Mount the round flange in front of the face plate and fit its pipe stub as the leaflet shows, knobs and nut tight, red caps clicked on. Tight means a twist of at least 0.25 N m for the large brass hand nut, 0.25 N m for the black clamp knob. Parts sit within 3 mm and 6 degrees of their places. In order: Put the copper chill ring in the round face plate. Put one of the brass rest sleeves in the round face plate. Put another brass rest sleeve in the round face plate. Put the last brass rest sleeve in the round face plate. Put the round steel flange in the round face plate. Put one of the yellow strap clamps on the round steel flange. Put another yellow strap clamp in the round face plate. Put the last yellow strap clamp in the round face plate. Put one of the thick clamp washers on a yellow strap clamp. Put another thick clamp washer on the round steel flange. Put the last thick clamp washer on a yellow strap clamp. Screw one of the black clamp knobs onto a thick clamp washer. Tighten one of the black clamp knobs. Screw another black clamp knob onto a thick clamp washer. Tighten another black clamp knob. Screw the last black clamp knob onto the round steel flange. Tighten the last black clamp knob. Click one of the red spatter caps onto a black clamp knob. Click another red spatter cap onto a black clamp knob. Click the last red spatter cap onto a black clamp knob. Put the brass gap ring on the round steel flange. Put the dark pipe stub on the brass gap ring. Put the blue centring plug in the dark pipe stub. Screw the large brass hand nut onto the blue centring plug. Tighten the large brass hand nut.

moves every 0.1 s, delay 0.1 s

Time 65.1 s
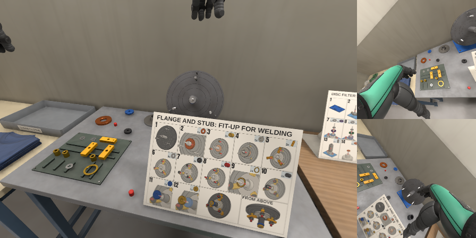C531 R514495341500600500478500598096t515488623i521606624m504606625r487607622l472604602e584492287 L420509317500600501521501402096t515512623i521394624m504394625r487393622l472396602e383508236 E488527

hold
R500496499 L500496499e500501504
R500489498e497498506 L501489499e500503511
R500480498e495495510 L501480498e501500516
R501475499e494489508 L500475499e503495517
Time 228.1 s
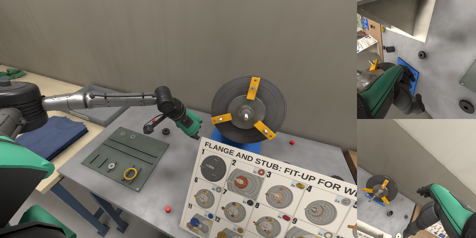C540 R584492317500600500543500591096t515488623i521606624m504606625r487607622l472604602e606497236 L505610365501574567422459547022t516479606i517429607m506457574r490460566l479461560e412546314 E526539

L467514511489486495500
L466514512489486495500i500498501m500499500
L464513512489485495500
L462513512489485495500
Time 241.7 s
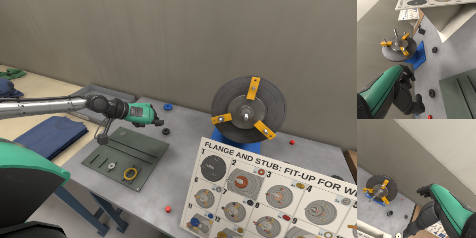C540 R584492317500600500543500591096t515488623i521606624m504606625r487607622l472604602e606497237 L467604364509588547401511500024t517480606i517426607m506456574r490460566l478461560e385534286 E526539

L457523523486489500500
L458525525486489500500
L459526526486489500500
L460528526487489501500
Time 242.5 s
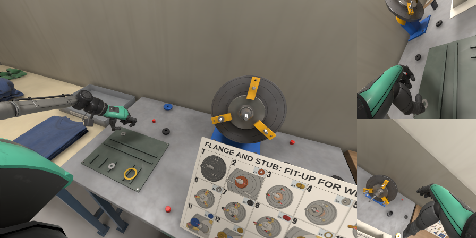C540 R584492317500600500543500591096t515488623i521606624m504606625r487607622l472604602e606497236 L433627383500600510406504465024t517480606i517426607m506456574r490460566l478461560e395544299 E526539

L479519515492493501500
L488515508495495501500
L494512504497497500500
L497507502
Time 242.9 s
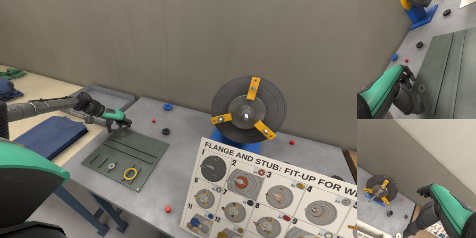C540 R584493317500600500543500591096t515488623i521606624m504606625r487607622l472604602e606497236 L427634387500600501409500458024t517480606i517426607m506456574r490460566l478461560e400548304 E526539

hold
hold
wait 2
L503506500t500499500i500501500r500500499
L506511499t500496499i500504499m500500498r500499498l501500499
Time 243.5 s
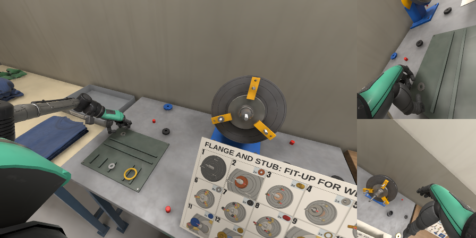C540 R584493317500600500543500591096t515488623i521606624m504606625r487607622l472604602e606497236 L426635387500600501409500458024t517480606i517426607m506456574r490460566l478461560e402550306 E526539

L505514499t500499500i500501500m500501500r500499500l501500500
L501512500m500500501r500500501
L500509500m500500501
L500505500
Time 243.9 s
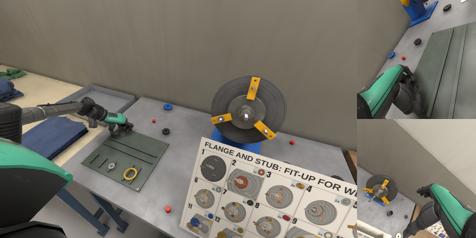C540 R584493317500600500543500591096t515488623i521606624m504606625r487607622l472604602e606497236 L428641387500600500409500458021t517478606i517428607m506456574r490460566l479461560e404553307 E526539

hold
hold
Li499499501
hold
Lt501498500i500502501
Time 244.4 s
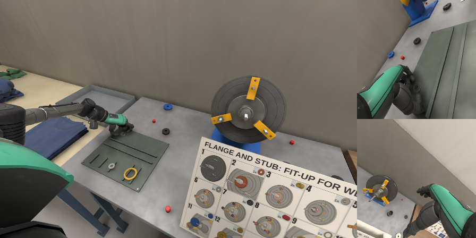C540 R584493317500600500543500591096t515488623i521606624m504606625r487607622l472604602e606498237 L428641387500600501409501458021t516478606i517428607m506456574r490460566l479461560e404553307 E526539

Lt501495500i501504501
hold
Li500504501
Li500504501
Lt500498501i500504501
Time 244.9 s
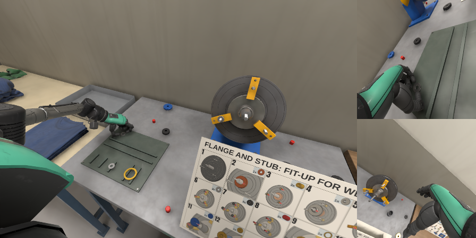C540 R584493317500600500543500591096t515488623i521606624m504606625r487607622l472604602e606497237 L428641387500600501409501458014t517474606i517433607m506456574r490460566l479461560e404553307 E526539

Lt500498501i500504501
Lt500497500i500504500
Lt500501500i500501500
Lt500498499i500503499m500500499r500500499l500500499
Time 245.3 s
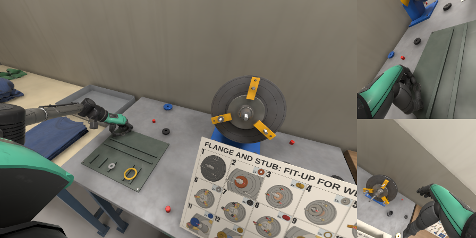C540 R584493317500600500543500591096t515488623i521606624m504606625r487607622l472604602e606498237 L428641387500600501409501458011t517472607i518436608m506456574r490460566l479461560e404553307 E526539

Lt500497499m500500497r500500497l500500498
Lt500497499m500500497l500500497
Lm500500497r500500497
Li501504499m500500497r500500497l500499498
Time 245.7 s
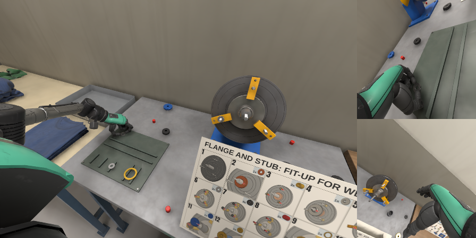C540 R584492317500600500543500591096t515488623i521606624m504606625r487607622l472604602e606497237 L428641387500600501409501458011t517472606i518436607m506456571r490460564l479461557e404553307 E526539

hold
hold
L500499499m500500499r499499499l500500499
L500495499
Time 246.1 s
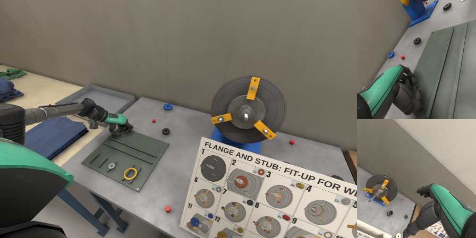C540 R584493317500600500543500591096t515488623i521606624m504606625r487607622l472604602e606497237 L428641387500600501409500458011t518472607i518436608m506456568r490460561l479460555e404553307 E526539

L501487499501501500500
L504480499503502500500t500496498i501506498m500500499r500499499l500499499
L513472496506504500500
L524467493508505500500t500494498i501508497m500499498r500499498l501499498
